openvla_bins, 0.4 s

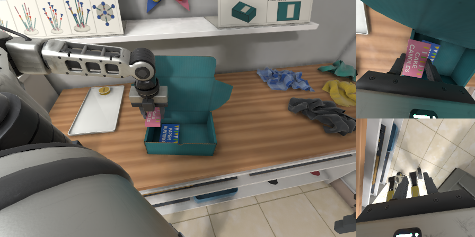R 343 227 284, 0 70 72, 76 47 -45, 40. L -87 -12 536, 0 58 82, 100 0 1, 51. Base. Head 40 46. Camera 501, 0 -69 -72

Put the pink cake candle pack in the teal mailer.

128 128 128 128 128 128 92 203 135 128 135 133 133 115 128 128 128 128 128
